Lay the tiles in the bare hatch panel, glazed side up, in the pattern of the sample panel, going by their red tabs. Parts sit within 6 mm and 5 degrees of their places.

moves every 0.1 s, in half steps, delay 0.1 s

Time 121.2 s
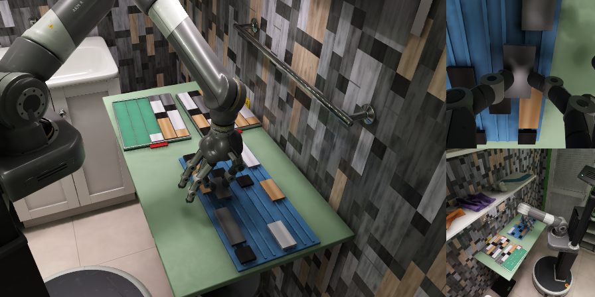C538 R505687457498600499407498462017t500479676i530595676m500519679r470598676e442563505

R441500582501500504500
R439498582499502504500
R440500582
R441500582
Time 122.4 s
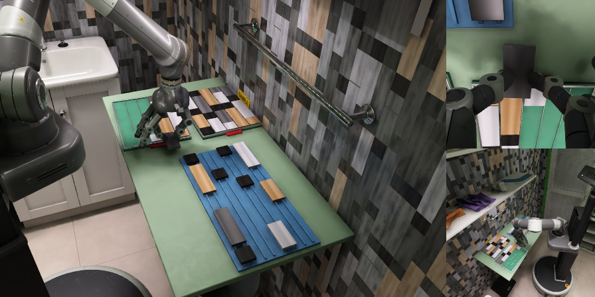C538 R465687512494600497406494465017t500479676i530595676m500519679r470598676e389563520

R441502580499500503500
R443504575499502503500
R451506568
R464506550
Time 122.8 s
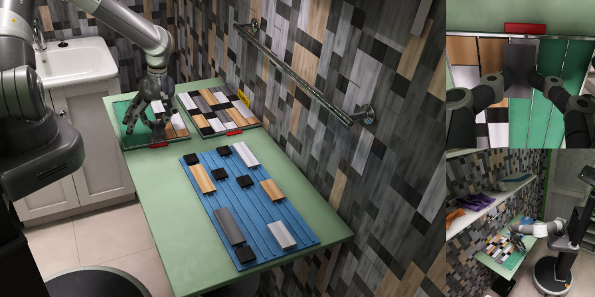C538 R452688529492600496406492467017t500479676i530595676m500519679r470598676e376566520

R476506534501500502500
R486504520
hold
hold
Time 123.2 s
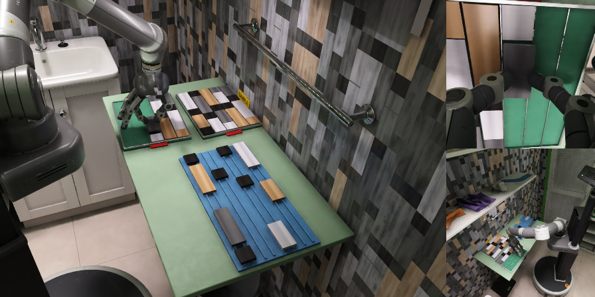C538 R448689536492600496406491467017t500479676i530595676m500519679r470598676e371568520

hold
hold
R501510502
R501518502503500501500
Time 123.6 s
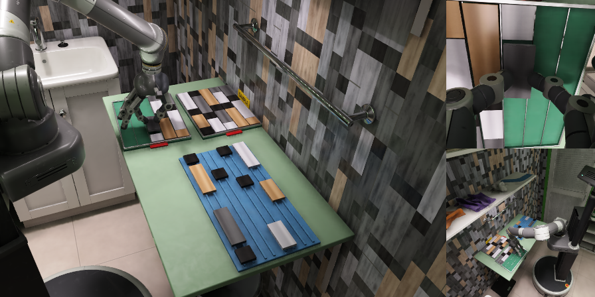C538 R448689536492600497406491467017t500479676i530595675m500519679r470598676e371568520

R502518499
R502512495
R505508496
R506504498499500498500
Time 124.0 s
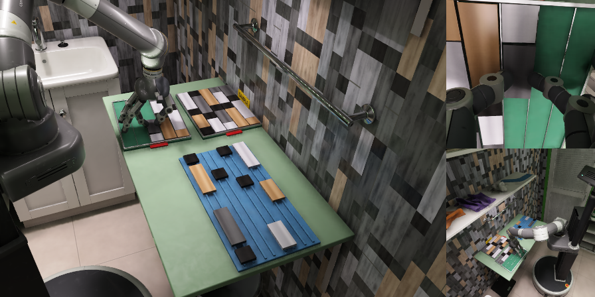C538 R448693536491600498406491467017t500479676i530595676m500519679r470598676e373570521

R501502497503500490500e472510497
R495504498506500485500i500500501
R495504498504500488500t500508497i500507497m500485494r500507496
Rt500501499i500516491m500495498r500519488
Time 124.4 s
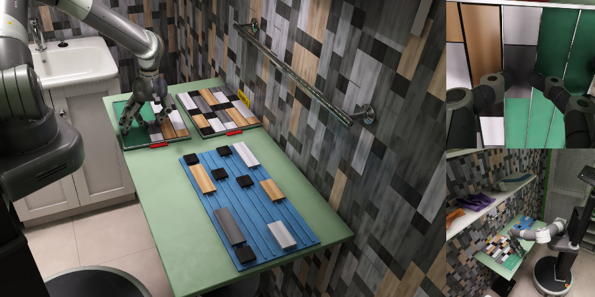C538 R448693535498600500406498466017t500480676i530596676m500520679r470598676e368572521

Rt500496500i500517490m500502499r500520487
Rt500495500i500516490m500504499r500516489
Rt500494500i500514490r500513490
Ri500512491m500503500
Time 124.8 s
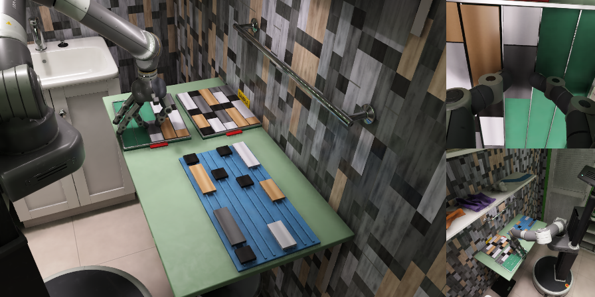C538 R448694535499600500406499466020t500478675i530614665m500522678r470618663e366572520

Rt500494500
Rt500494501
R500492500i500501499
R504484499t500494502
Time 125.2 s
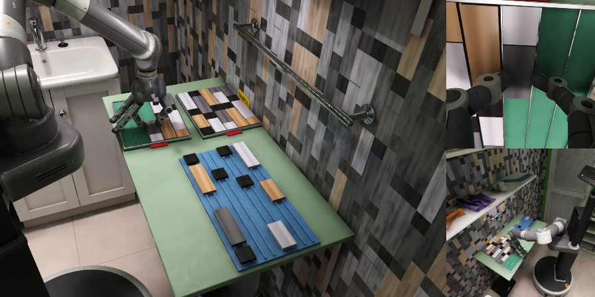C538 R448693535499600500406499466024t500476675i530624657m500523678r470625657e366572520

R512476492
R523474480t500501500i500502498
R539478465500498500500t500503500
R556486453
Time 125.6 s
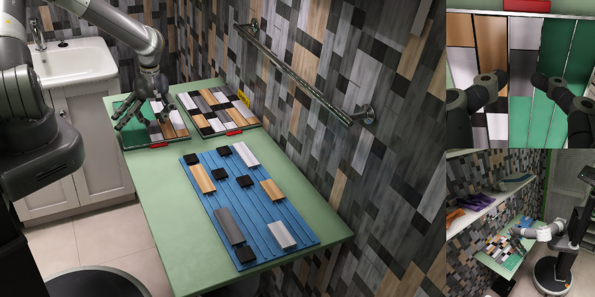C538 R451688532499600501406500466028t500472676i530623659m500523678r470625657e368568519

R568492445500498500500
R573496437
R576500432
R576500433499498498500
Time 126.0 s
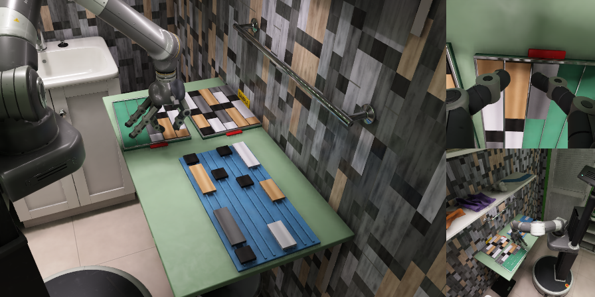C538 R467687519499600501406499465025t500474676i530623659m500523678r470625657e381565520

R576500433
R576500433500498500500
R576500433500498500500
R577500435
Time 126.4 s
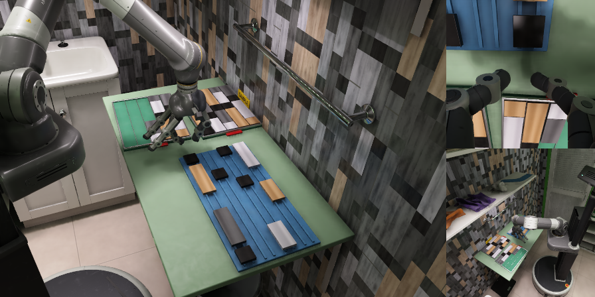C538 R484687504499600501407499463025t500474676i530623659m500523678r470625657e400565521

R576498433499498498500
R576498433
R576500433
R575500434500498500500
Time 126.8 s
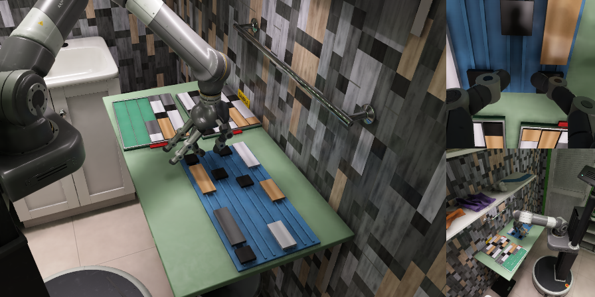C538 R501687489499600500408500462025t500474676i530623659m500523678r470625657e420566518

R575500434
R575500434
R566500441499498498500
R556500453
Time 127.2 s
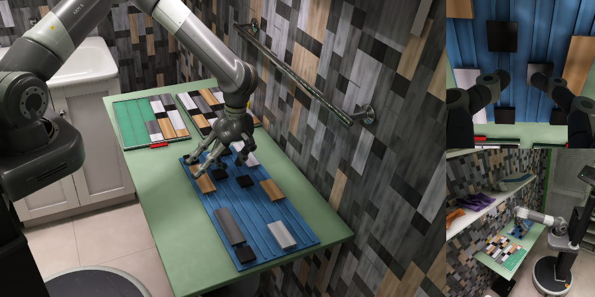C538 R518687475499600500408499461025t500474676i530623659m500523678r470625657e438569511

R540500467
R524500479
R511498490
R503498497
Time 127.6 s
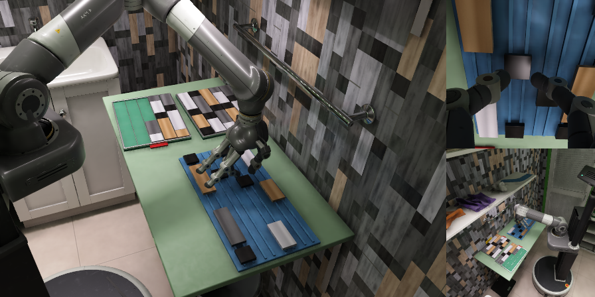C538 R525687468499600500408499460025t500474676i530623659m500523678r470625657e447571506

hold
hold
R499514503
R499526503499502498500
R501526502
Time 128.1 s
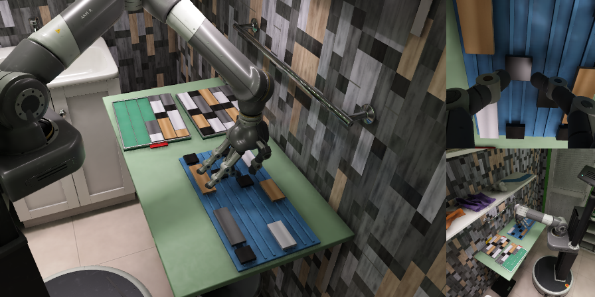C538 R525688468500600500408500460025t500474676i530623659m500523678r470625657e448571506

R500518500500502500500t500505500i500502498m500497500
R500510500m500496500
Rt500505500m500496500
R498502501t500505500m500496500
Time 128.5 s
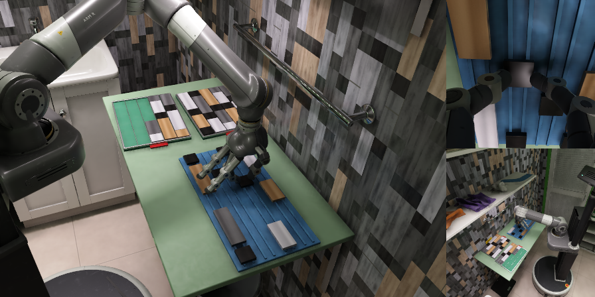C538 R526692468500600500408500461021t500477676i530622659m500522678r470625657e449574507

Rt500505500m500501500
Rt500505500m500501500
Rt500503499i500502498m500496499
Rt500506497i500499500m500488496r500497503
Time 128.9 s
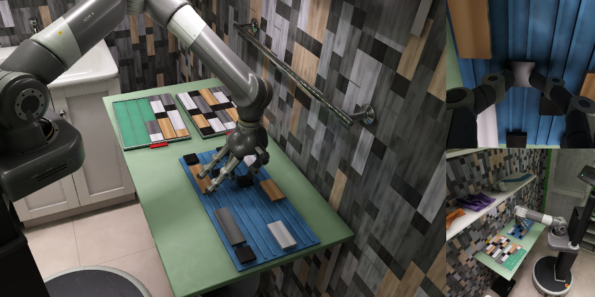C538 R526692468500600500408500461017t500481676i530622659m500521678r470625657e449574507

Rt500510495i500495504m500481493r500493506
Rt500511495i500493506m500481493r500491508
R500500500i500494505m500481493r500492507
R500498500i500495503r500492506
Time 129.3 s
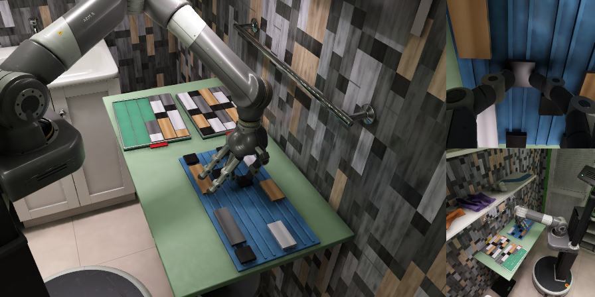C538 R525692468500600500408500461017t500481676i530615665m500521678r470619662e449574507

R500490500i500495503r500492506
R499484503i500497502r500494504
R489480510r500494504e482490508
R477480520r500497502e472490516
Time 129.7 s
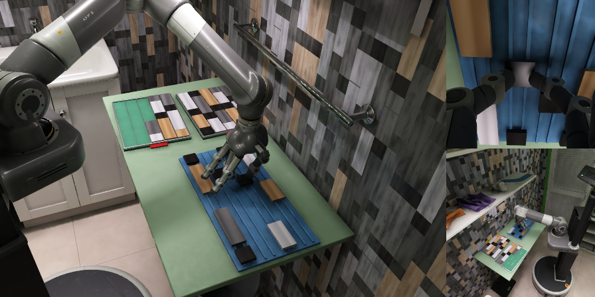C538 R525690469500600500408500461017t500481676i530605672m500521678r470611669e448573507

R462486536i500503498r500496502
R448492552499500503500
R437494564
R431498570499502503500r500496502
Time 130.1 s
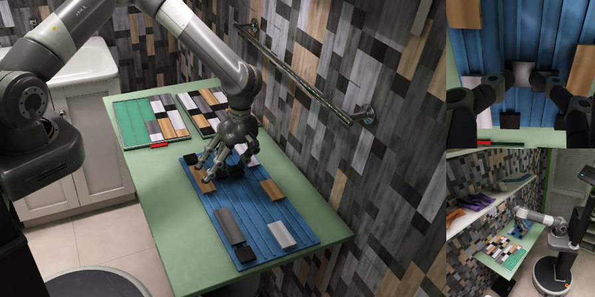C538 R517687476500600500408500462017t500481676i530605672m500521678r470605672e439570512

R425500572r500495503
R425500572499502503500
R426500574
R426500574499500504500
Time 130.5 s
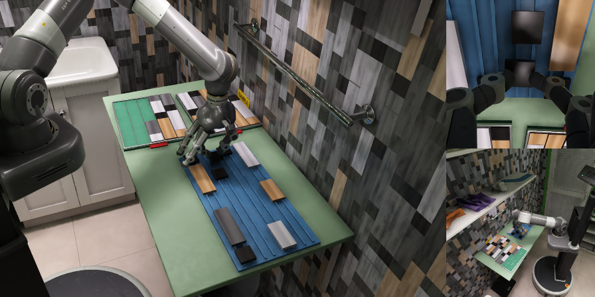C538 R501687492499600499407498463017t500481676i530605672m500521678r470601674e421568518

R428500573499500504500
R427500572499502504500
R427500572
R428500573
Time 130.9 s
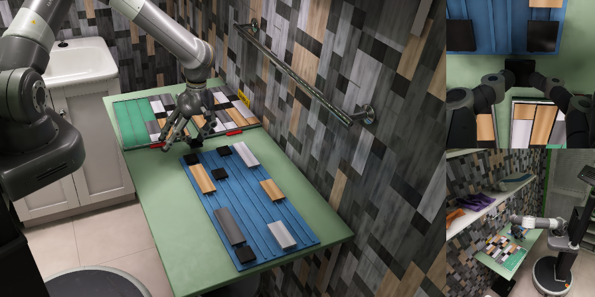C538 R485687509496600498407496464017t500481676i530605672m500521678r470599675e403567522

R428500573499500503500
R425500572499502504500
R425500572
R428500573
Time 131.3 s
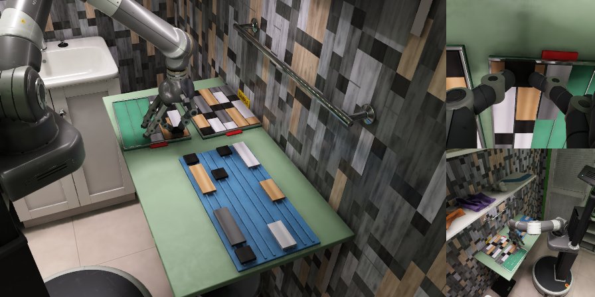C538 R468687525495600498407494465017t500481676i530605672m500521678r470599675e387568522

R428502573499500503500
R429504571499502504500e446520497
R437506562
R446506552501500502500
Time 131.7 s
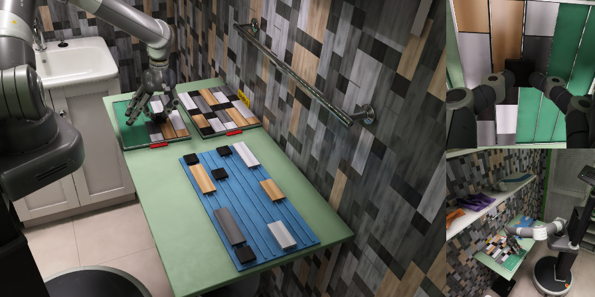C538 R452688541493600497406493466017t500481676i530605672m500521678r470599675e373571522

R460506537
R477504525501500502500
R491502511
R499500503
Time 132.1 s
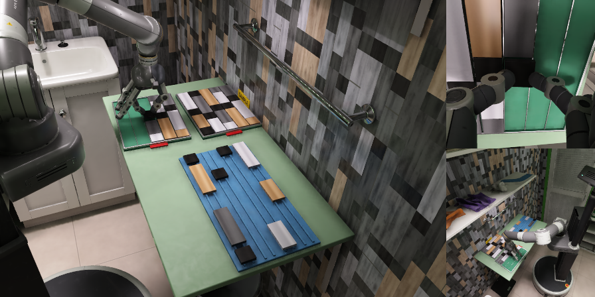C538 R443689550492600497406492466017t500481676i530605672m500521678r470599675e367573521

hold
hold
R502510499
R502520499501502502500
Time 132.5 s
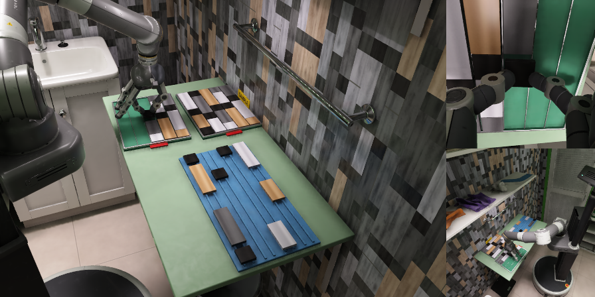C538 R443689551492600497406492466017t500481676i530605672m500521678r470599675e367573521

R502520499
R501514497
R503506497
R505502496
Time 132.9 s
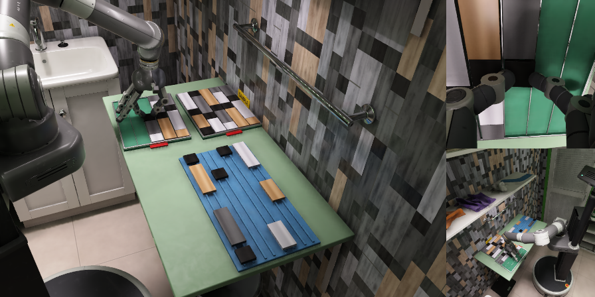C538 R443693550491600497406491467017t500481676i530605672m500521678r470599675e368576522

R501502497504500492500
R497502497506500485500i500504497r500500499
R495502498504500488500t500507497i500505496m500486495r500507496
R498502501502500493500t500500499i500514490m500495498r500514491
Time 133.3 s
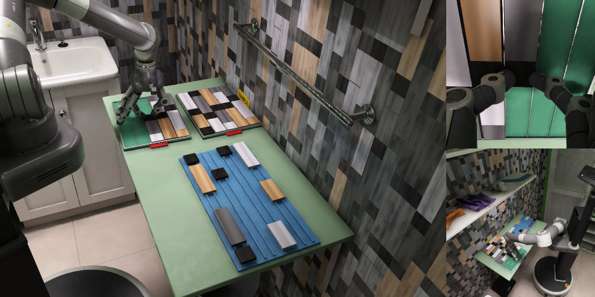C538 R443693550498600500406498466017t500481676i530605672m500521678r470599675e364576521

Rt500495500m500501499r500516490
Rt500494500i500520484m500502499r500516489
Rt500494501i500511490m500503500r500514489
Rt500495501i500505496r500510492
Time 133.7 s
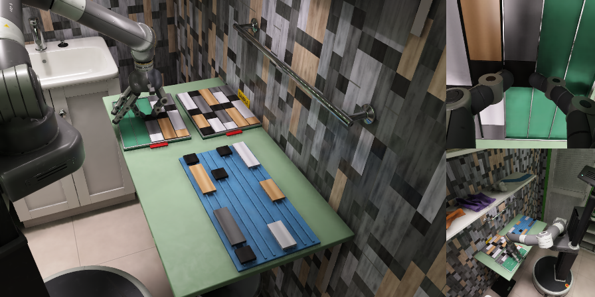C538 R443694550500600501406500467020t500478675i530620661m500522677r470618663e362577521

Rt500495501i500505496
R500494500t500494501i500503497r500504496
R503484497i500504497r500502498
R510476486t500495501
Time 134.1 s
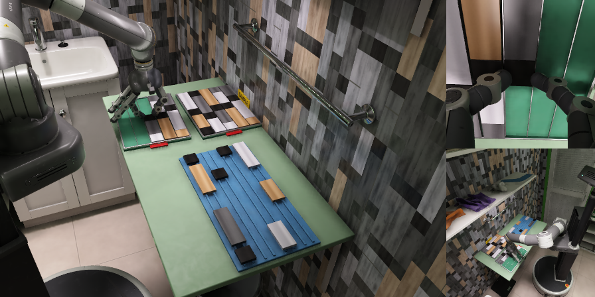C538 R443693550500600500406500467025t500475675i530623658m500523678r470624658e361577520

R516474473t500500501r500503497
R529478454500498500500t500502500r500503497
R540486438
R548492424
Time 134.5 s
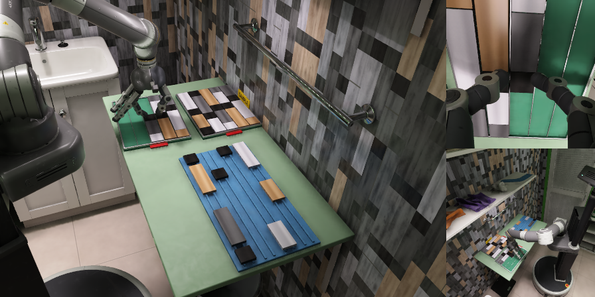C538 R448687542500600501406500466026t500474676i530624658m500523678r470623659e364571519

R555498415498498501500
R556500411
R556500411500498500500
R556498411500498500500
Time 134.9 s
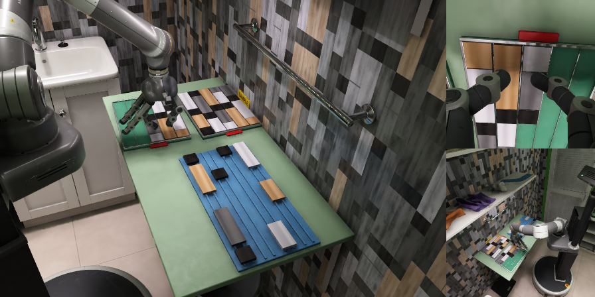C538 R460687523499600500407500465025t500474676i530624658m500523678r470622659e375566520

R556500411500498500500
R558500410
R556500411497498499500
R556500411
